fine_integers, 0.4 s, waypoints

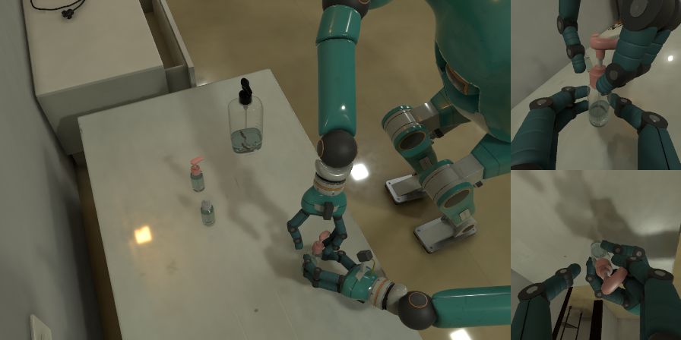R 611 212 547, 24 30 -92, -93 34 -14, 42, tips 0 -30 145, 12 29 146, -12 28 147. L 616 228 505, 53 -80 -26, -82 -42 -38, 23, tips 0 24 146, 12 -15 144, -12 -15 144. Camera 886 600 1455, -20 -55 -81, -94 35 0
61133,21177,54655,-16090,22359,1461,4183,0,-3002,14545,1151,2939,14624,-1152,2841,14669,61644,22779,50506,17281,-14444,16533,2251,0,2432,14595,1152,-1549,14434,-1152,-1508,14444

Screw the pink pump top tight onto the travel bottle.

61131,21177,54653,-16090,22360,1461,4219,0,-3052,14560,1151,2962,14616,-1151,2936,14638,61642,22780,50513,17281,-14444,16533,752,0,-737,13107,1152,680,13457,-1151,825,13413
